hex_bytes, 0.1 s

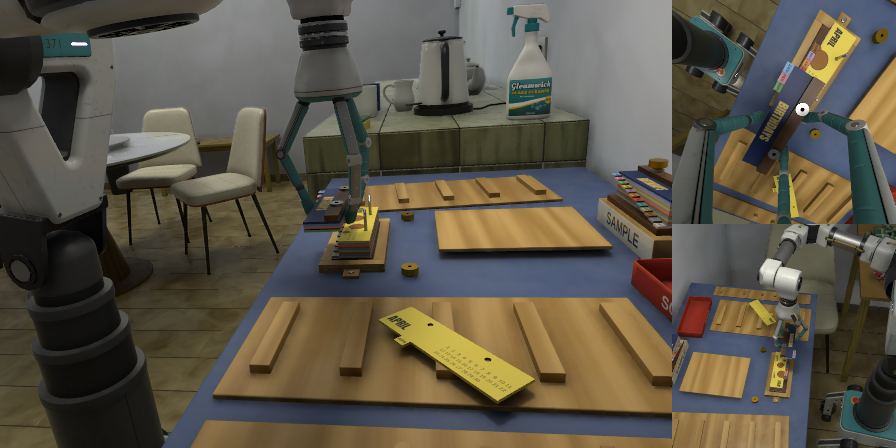R -11 187 618, 1 100 0, 99 -1 -16, 57, tips 0 -37 200, 29 17 199, -30 17 199. Camera 1084, -3 32 95, 100 8 0

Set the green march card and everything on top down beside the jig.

7257CA806800800800C24800800800800800800800800800
